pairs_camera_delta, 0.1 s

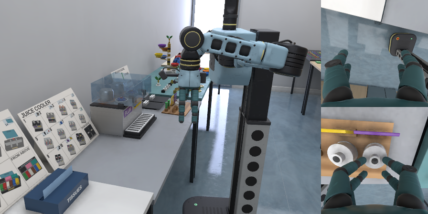R 177 -71 2102, -1 95 32, 28 -31 91, 33, tips 19 -25 131, 19 25 131, -19 25 131, -19 -25 131. L 84 13 877, -1 94 33, 8 -33 94, 112, tips 19 66 131, 19 -66 131, -19 -66 131, -19 66 131. Base. Camera 677, 2 -94 -33

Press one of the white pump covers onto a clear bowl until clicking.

R: position x=+0 y=+3 z=+1 rotation rx=+0.2 ry=+0.0 rz=+0.0 thumb thumb_x=+0 thumb_y=+0 thumb_z=+0 index index_x=+0 index_y=+1 index_z=+0 middle middle_x=+0 middle_y=+1 middle_z=+0 ring ring_x=+0 ring_y=+0 ring_z=+0 | L: position x=+0 y=+0 z=+0 rotation rx=+0.1 ry=+0.0 rz=+0.0 | base forward=+0 left=+0 turn_left=+0.0
